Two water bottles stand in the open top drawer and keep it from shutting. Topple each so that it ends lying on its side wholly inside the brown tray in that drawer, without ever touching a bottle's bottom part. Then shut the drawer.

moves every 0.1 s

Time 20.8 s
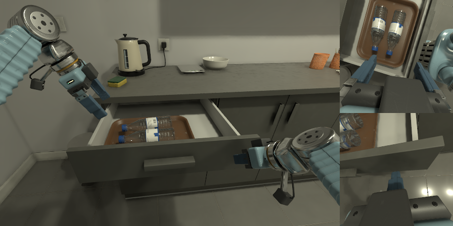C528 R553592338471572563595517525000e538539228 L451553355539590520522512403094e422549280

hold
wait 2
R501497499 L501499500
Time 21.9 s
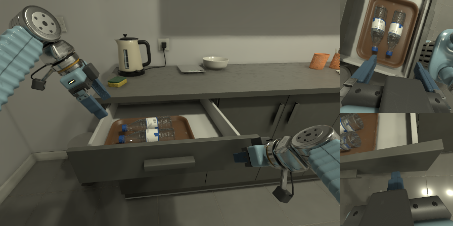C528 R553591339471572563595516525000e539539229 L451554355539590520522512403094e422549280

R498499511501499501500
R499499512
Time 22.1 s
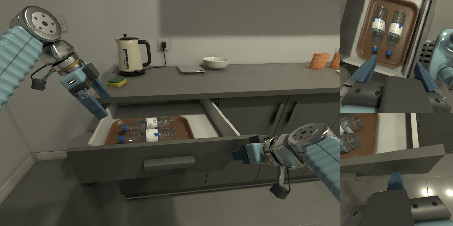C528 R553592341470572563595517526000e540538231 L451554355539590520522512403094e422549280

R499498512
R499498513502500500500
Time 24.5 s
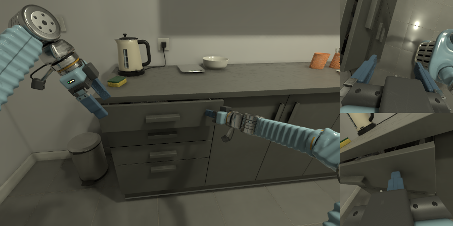C528 R545591415449524583586523546000e592558290 L451553355539590520522512403094e422549280

R498498518
R498498514
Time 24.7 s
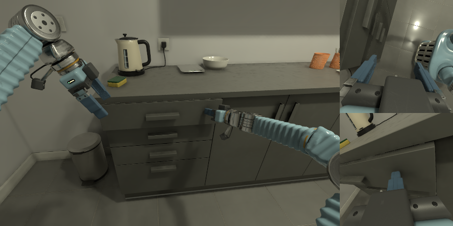C528 R545591419449524583586523546000e591560294 L451553355539590520522512403094e422549280

R499498510
R499498506
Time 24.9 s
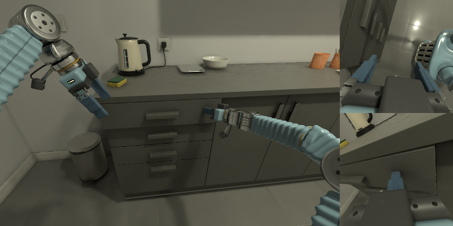C528 R545591421449524583586523546000e590560295 L451553355539590520522512403094e422549280

hold
hold
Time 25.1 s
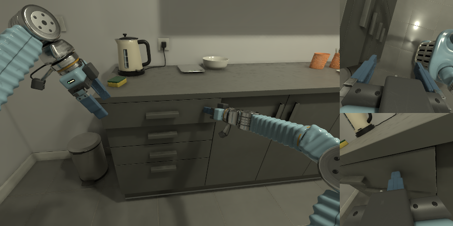C528 R545591422449524583586523546000e590561296 L451553354539590520522512403094e422549280

hold
hold
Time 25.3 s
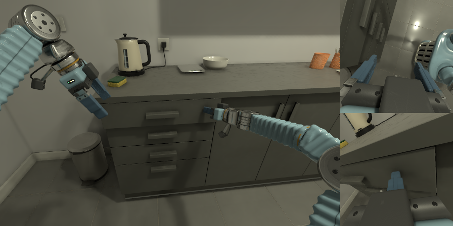C528 R545591422449524583586523546000e590561296 L451553354539590520522512403094e422549280

hold
hold
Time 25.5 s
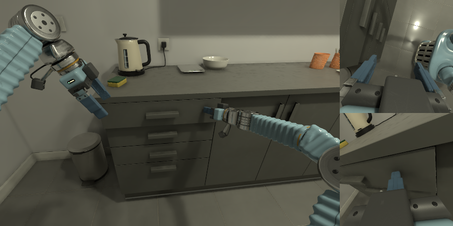C528 R545591422449524583586523546000e590561296 L451553354539590520522512403094e422549280

R500498501
R500498503
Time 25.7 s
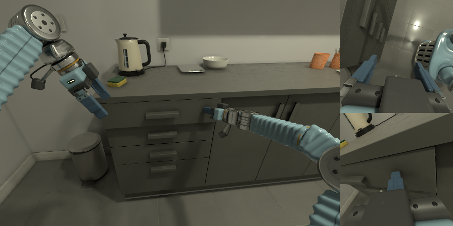C528 R545591422449524583586523546000e590561296 L451553354539590520522512403094e422549280

R499498506
R499498507
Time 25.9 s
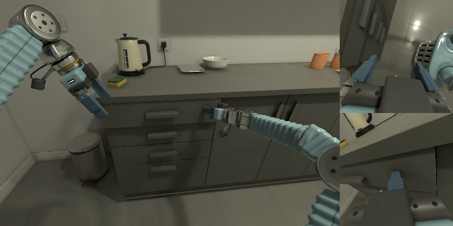C528 R545591423449524583586523546000e590561297 L451553355539590520522512403094e422549280

R499498507
R499498506
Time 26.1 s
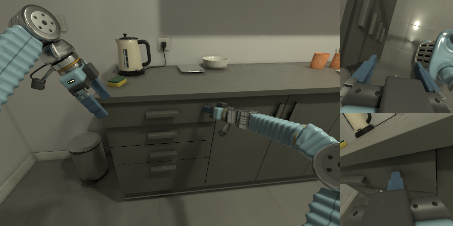C528 R544591424449524583586523546000e589562298 L451553355539590520522512403094e422549280

R499498506
R499498505
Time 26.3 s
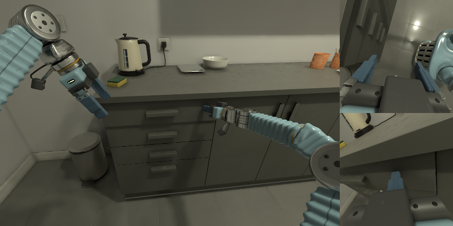C529 R544591425449524583586523546000e588562299 L451553354539590520522512403094e422549280

R500498505
R499498505
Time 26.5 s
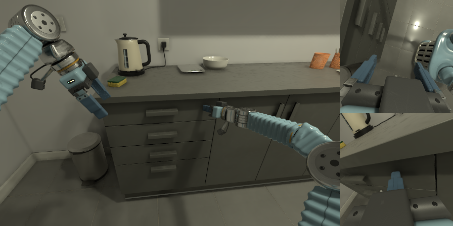C529 R544591427449524583586523546000e588562300 L451553354539590520522512403094e422549280

R498498505
R499498506
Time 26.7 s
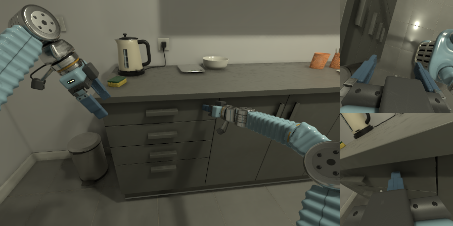C529 R544591428449524583586523546000e587563301 L451553354539590520522512403094e422549280

R499499506
R500498499
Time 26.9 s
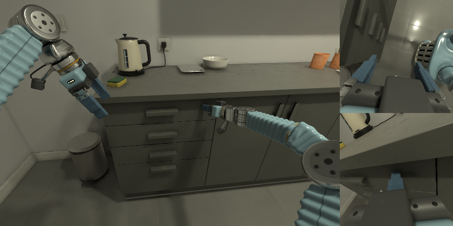C528 R544591428449524583586523546000e587563302 L451553354539590520522512403094e422549280

hold
hold
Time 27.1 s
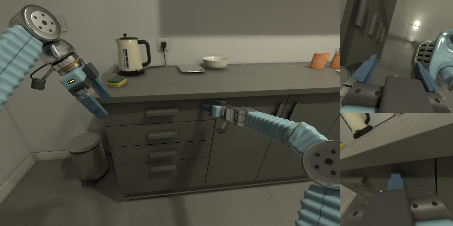C528 R544591428449524583586523546000e587563301 L451553355539590520522511403094e422549280

hold
hold
